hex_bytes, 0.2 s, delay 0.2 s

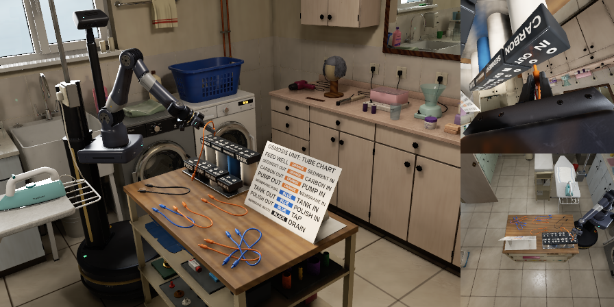R -139 721 2121, 78 62 8, -11 1 99, 13. Base. Camera 935, -2 37 93, 100 6 0

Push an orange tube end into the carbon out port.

800800800800800800FF3800800800
